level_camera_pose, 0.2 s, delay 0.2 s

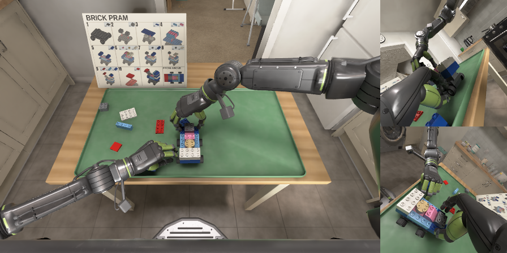R -3 490 342, 0 100 -1, -100 0 -4, 50, tips 15 14 124, 24 78 126, 6 78 125, -10 41 60, -22 39 54. L -61 561 262, 60 71 36, -61 70 -37, 12, tips 15 -33 125, 24 -60 126, 6 -60 125, -10 -40 66, -21 -39 59. Base. Head 0 55. Camera 595, 0 82 57, 100 0 0
R499623335500600499400500496050t500500500i500500500m500500500r500500500l500500500 L485640315560571536439570463012t500500500i500500500m500500500r500500500l500500500 B500500500 E500500

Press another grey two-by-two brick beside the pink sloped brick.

R499621336500600499400500496048t500501500r500500505l500500504 L485640315559572536438570463009i500506498m500500501 E501500
